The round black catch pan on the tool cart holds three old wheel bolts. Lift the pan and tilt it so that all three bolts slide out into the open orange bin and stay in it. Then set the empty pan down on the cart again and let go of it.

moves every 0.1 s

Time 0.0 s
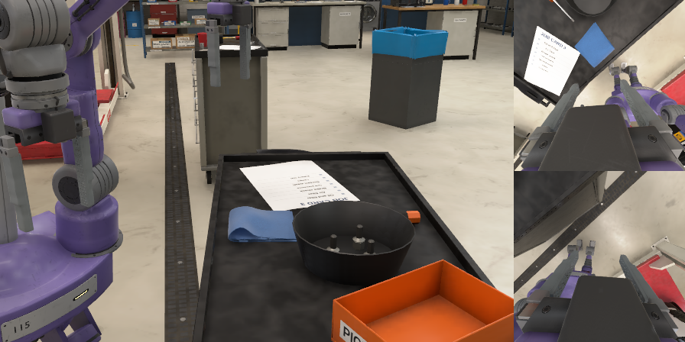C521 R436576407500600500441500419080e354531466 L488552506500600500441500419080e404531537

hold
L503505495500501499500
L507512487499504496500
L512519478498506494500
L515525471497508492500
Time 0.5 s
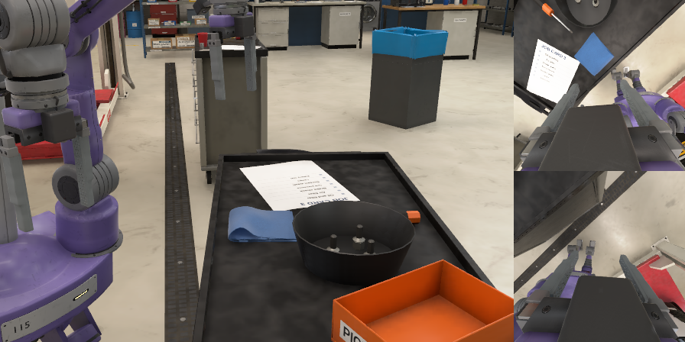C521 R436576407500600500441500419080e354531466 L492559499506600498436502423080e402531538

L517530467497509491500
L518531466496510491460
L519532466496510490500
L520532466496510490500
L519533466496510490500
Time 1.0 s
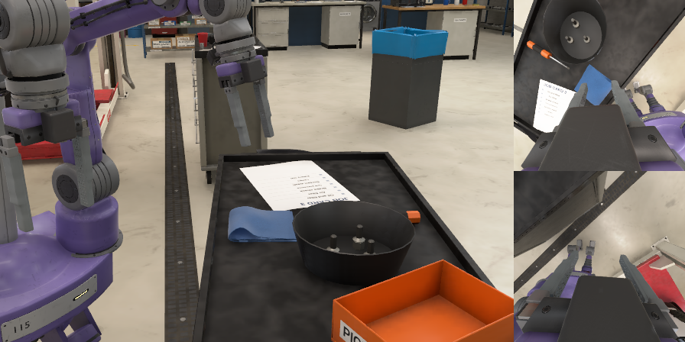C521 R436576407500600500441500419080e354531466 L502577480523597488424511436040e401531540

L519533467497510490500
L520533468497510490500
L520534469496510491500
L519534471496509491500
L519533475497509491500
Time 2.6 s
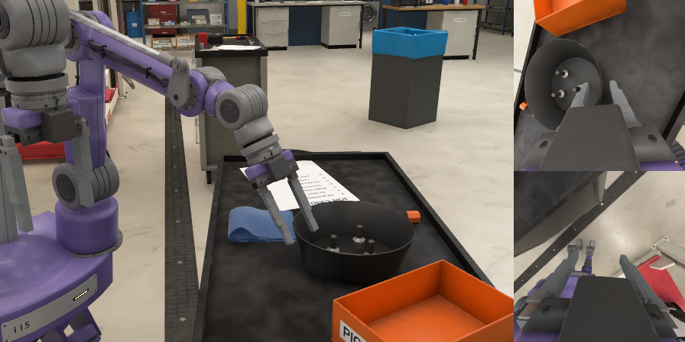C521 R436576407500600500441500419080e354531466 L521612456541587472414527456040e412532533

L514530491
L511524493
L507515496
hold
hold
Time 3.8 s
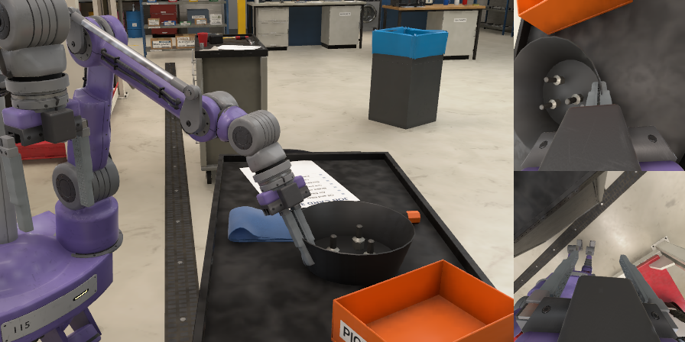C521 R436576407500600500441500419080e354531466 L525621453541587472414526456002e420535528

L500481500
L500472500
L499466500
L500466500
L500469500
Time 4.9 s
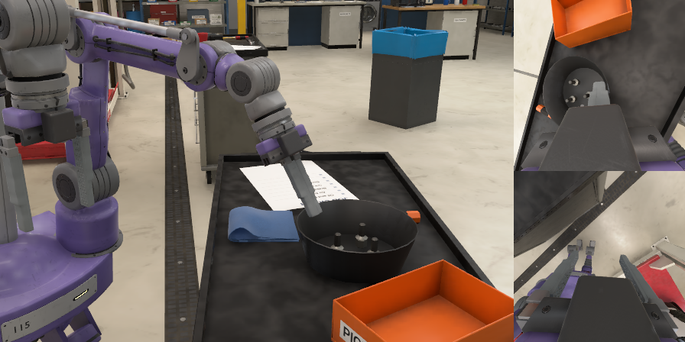C521 R436576407500600500441500419080e354531466 L525598453541587472414527456000e415533531

hold
hold
hold
hold
hold
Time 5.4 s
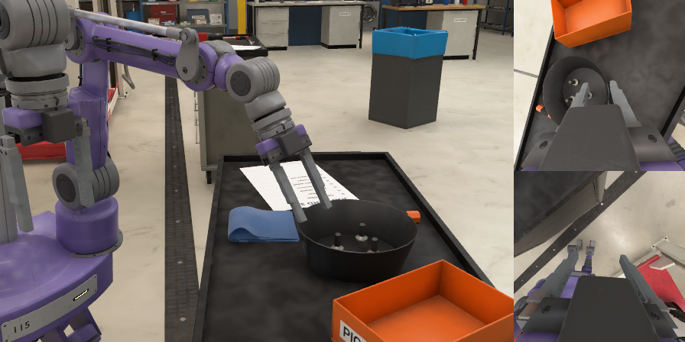C521 R436576407500600500441500419080e354531466 L525598453541587472414527456040e415533531

L500501500
L498509499
L496518498501500500500
L498526500502500501500
L502532503502499502500
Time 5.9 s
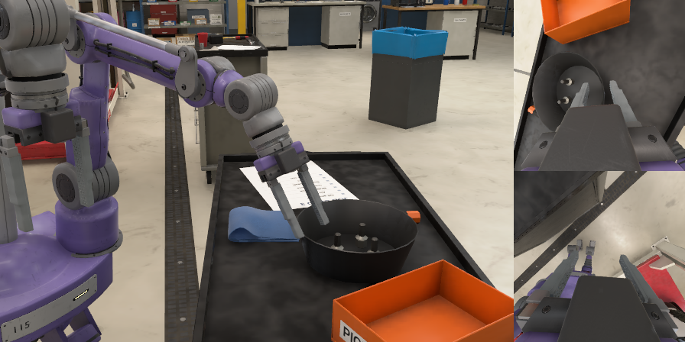C521 R436576407500600500441500419080e354531466 L524607453541587473414527456040e416533530

L505534505502499501500
L506532505502500501486
L506525504
L504517503500500500500
L502509501
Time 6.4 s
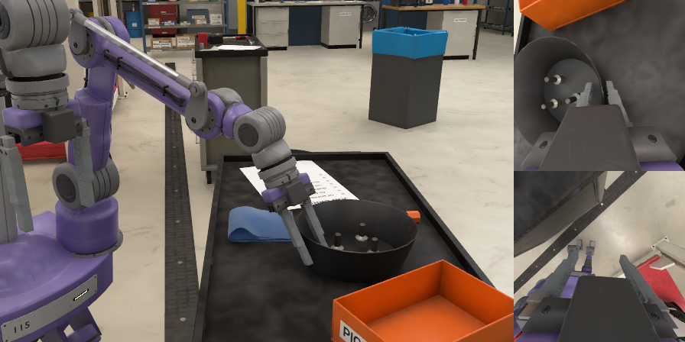C521 R436576407500600500441500419080e354531466 L527621455540588475414527456026e421535527

hold
hold
L500500500500500500474
hold
hold
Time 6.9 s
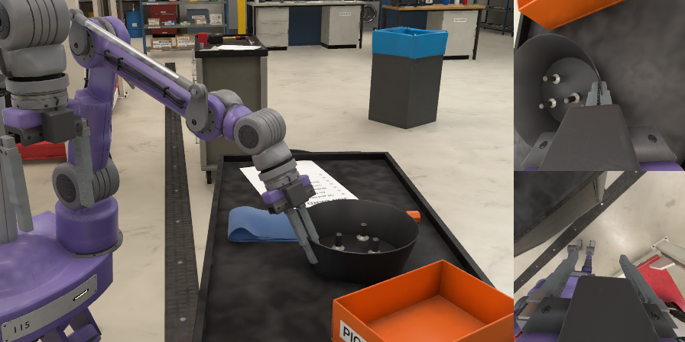C521 R436576407500600500441500419080e354531466 L527622455540588475414527456003e421535527

hold
hold
hold
L500491500
L500481500
L500472501
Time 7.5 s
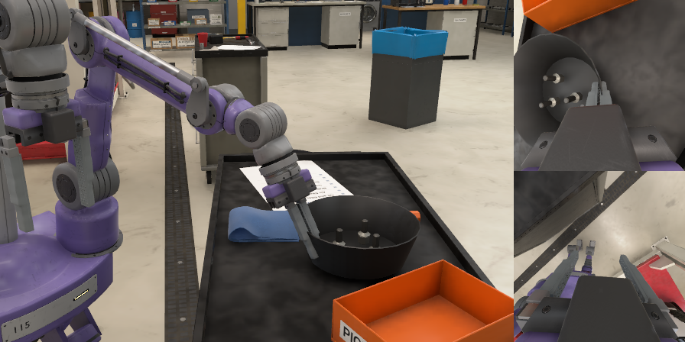C521 R436576407500600500441500419080e354531466 L527618455539588475414526456002e420535528

L499466501
L499465501
L500468500
L501474500
L500482500
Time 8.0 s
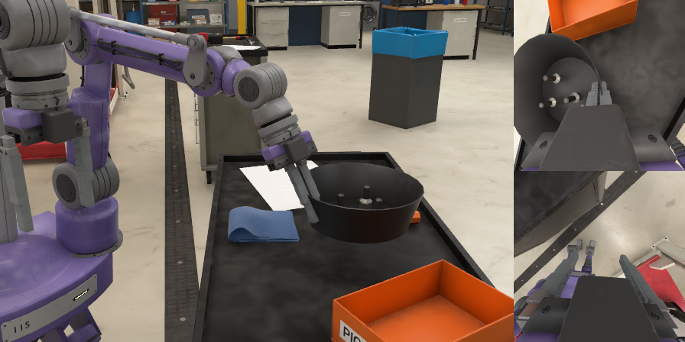C521 R436576407500600500441500419080e354531466 L527601455539588475414526456002e417534530

L500490500
hold
hold
hold
L499497488499501499500
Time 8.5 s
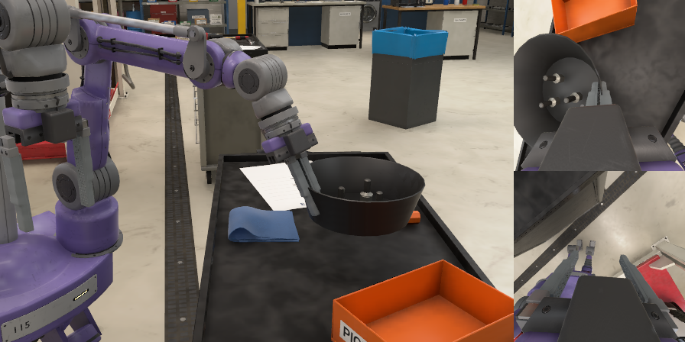C521 R436576407500600500441500419080e354531466 L527598454539588474414526456002e417534530

L498494474497503499500
L497491461494504500500
L496489453492505501500
L495487449491505501500
L495485448489505501500
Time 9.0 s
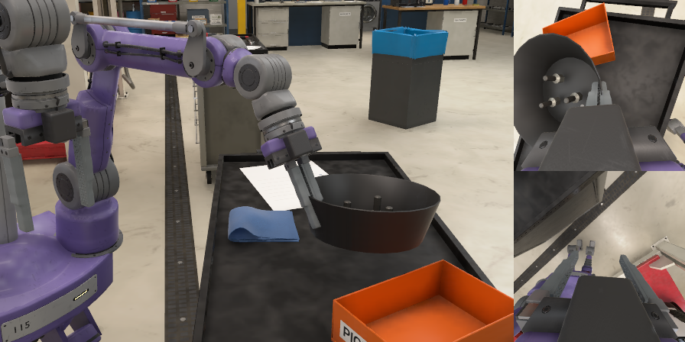C521 R436576407500600500441500419080e354531466 L525593430534585459410517461002e423536524

L495484448488506502500
L496483448487506503500
L496482449485506504500
L497480451484506504500
L498480455483506504500
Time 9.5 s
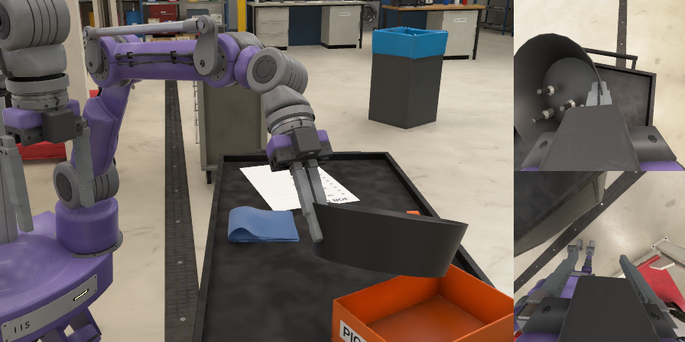C521 R436576407500600500441500419080e354531466 L522583402521573435405499469002e432542514

L499481461483506505500
L501482467484505506500
L502483472484505506500
L503485478484504506500
L505486484484504507500
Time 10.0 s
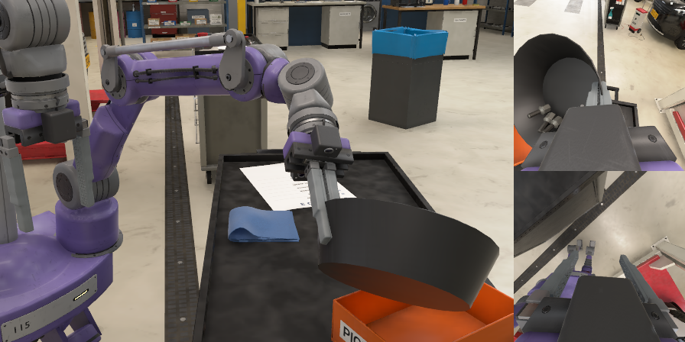C521 R436576407500600500441500419080e354531466 L523575386505551414404478482002e441550507

L506486489484503507500
L507487492484503507500
L508490497485503507500
L509491501485503508500
L510492507484502508500
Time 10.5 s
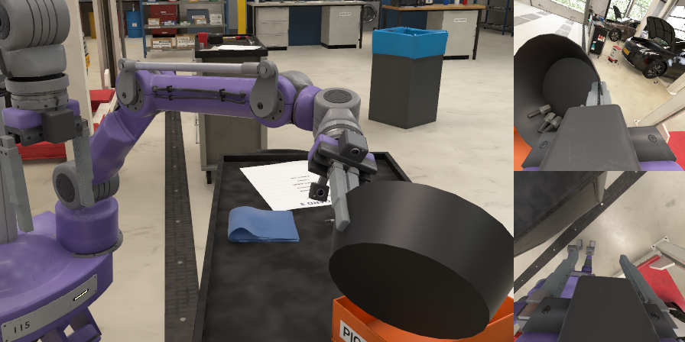C521 R436576407500600500441500419080e354531466 L527569383492522403409459498002e448556506

L511493512484502508500
L512494517485502508500
L512495520485501508500
L512496521486500508500
L511496519487500507500
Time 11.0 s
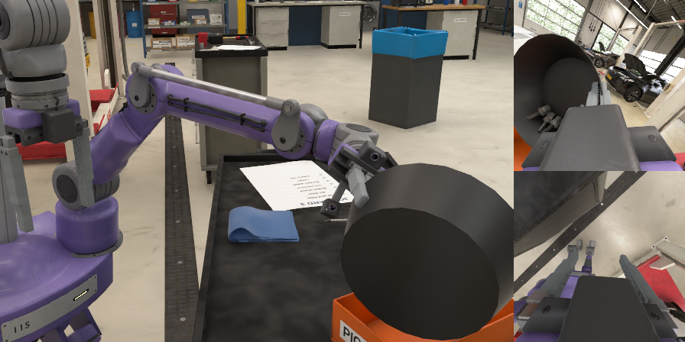C521 R436576407500600500441500419080e354531466 L534566393489493401417446513002e452557509

L509497515489501506500
L508498512492500505500
L506499510493500503500
L504498509494500503500
L505499508494500503500
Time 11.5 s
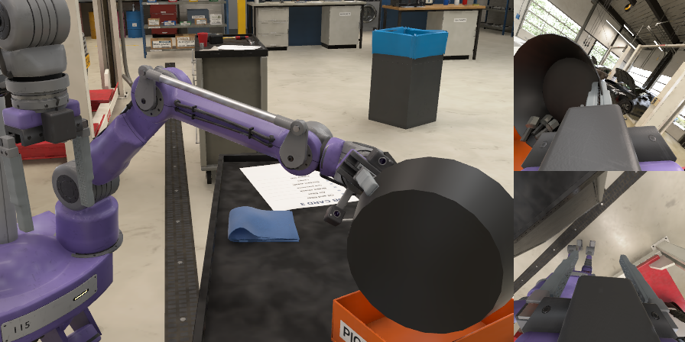C521 R436576407500600500441500419080e354531466 L537565399490478403422441521002e454559510

L505499508494500503500
L505499508494500502500
L505499508495500502500
L504499507495500503500
L504500507495500503500
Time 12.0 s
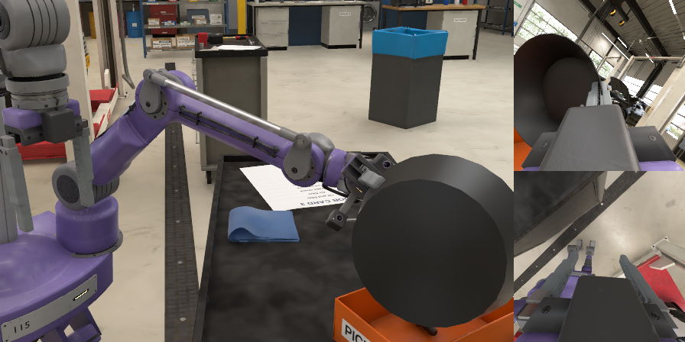C521 R436576407500600500441500419080e354531466 L540565403492468406426439527002e456560510

L505500507495500503500
L504500506495500503500
L502500504
hold
hold
hold
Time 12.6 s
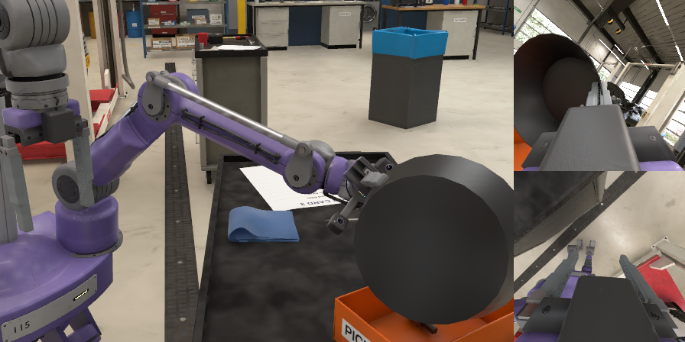C521 R436576407500600500441500419080e354531466 L542565406493463407428438530002e457561510

L496499494503500498500
L492499488508500495500
L489500482511500493500
L487502478513500491500
L485503477515500490500
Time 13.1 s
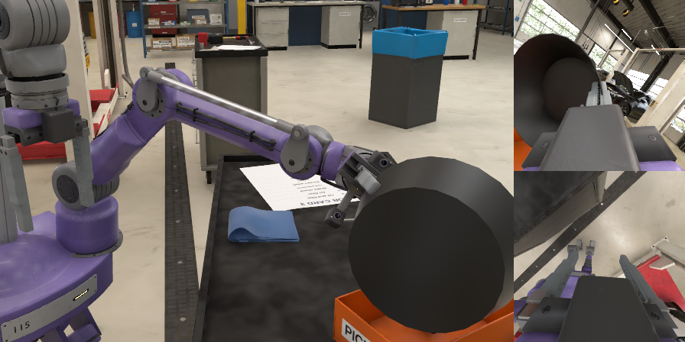C521 R436576407500600500441500419080e354531466 L537566398490479403422441521002e455559510

L485503477516500490500
L485503477515499490500
L486503478515499490500
L487504479515499491500
L488505482515498491500
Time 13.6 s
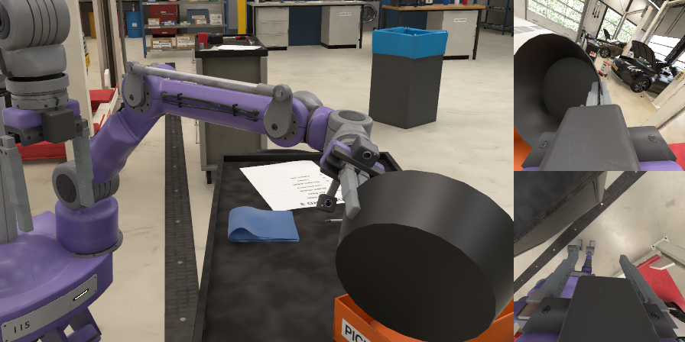C521 R436576407500600500441500419080e354531466 L529568386490511401412453504002e450557507

L488506488515497491500
L489507494516497491500
L490508499516497491500
L491509503516497491500
L493511508516497491500
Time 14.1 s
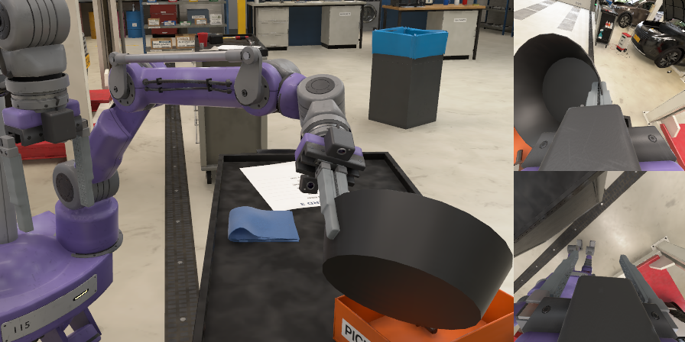C521 R436576407500600500441500419080e354531466 L523572383500541409405471487002e444552506

L494512513515496491500
L495513518515496492500
L496514522516495493500
L498516527517495493500
L499517533517495493500
